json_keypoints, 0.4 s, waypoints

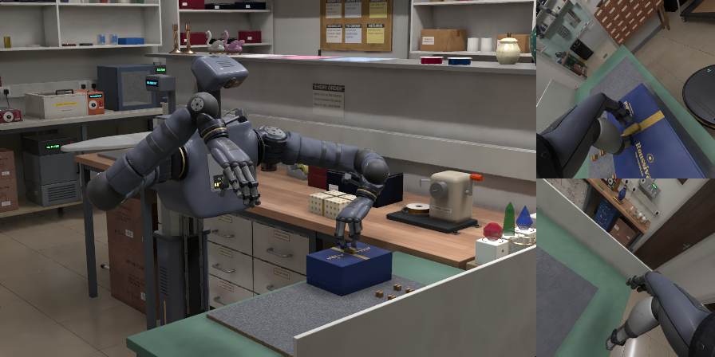R 548 -307 356, 0 0 -100, 100 0 0, 96, tips 15 -12 123, 21 106 124, 4 106 125, -13 107 122, -28 104 102. L 469 163 124, 5 -1 -100, 2 100 -1, 20, tips 15 -27 125, 24 -62 125, 7 -63 125, -10 -43 56, -22 -42 51. Base. Camera 1796 -1342 737, -73 66 -21, 67 74 -1
{"right": {"points": [548.5, -307.2, 476.2, 490.4, -307.3, 356.2, 606.4, -307.3, 356.1], "thumb": [14.9, -12.0, 123.1], "index": [21.1, 105.6, 124.2], "middle": [3.9, 106.3, 125.3], "ring": [-12.5, 106.7, 121.6], "little": [-28.2, 104.4, 102.2]}, "left": {"points": [463.7, 164.4, 244.1, 469.6, 183.6, 124.1, 468.8, 143.4, 124.4], "thumb": [15.0, -27.5, 124.6], "index": [24.4, -62.3, 125.4], "middle": [6.6, -63.1, 125.4], "ring": [-9.8, -43.2, 55.8], "little": [-22.1, -41.8, 50.7]}, "base": [0.0, 0.0, 0.000]}

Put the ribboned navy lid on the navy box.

{"right": {"points": [548.6, -307.7, 475.8, 490.5, -307.7, 355.8, 606.5, -307.7, 355.7]}, "left": {"points": [454.2, 164.3, 294.2, 460.2, 196.1, 174.2, 459.0, 130.8, 174.6], "thumb": [15.0, -16.5, 124.6], "index": [24.3, -76.2, 125.4], "middle": [6.5, -76.9, 125.4], "ring": [-9.7, -40.6, 65.1], "little": [-20.8, -38.7, 59.2]}}
